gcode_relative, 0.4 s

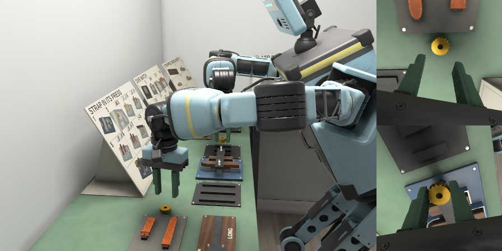R 381 7 86, 0 0 -100, -99 16 0, 29. L 527 350 58, 0 0 -100, 96 -29 0, 39. Base. Camera 379 1185 500, 10 -95 -30, -100 -10 -2

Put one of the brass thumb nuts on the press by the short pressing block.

T1 G91 G1 X2.8 Y15.0 Z-1.3 A0.0 B0.0 C0.0 S0.0
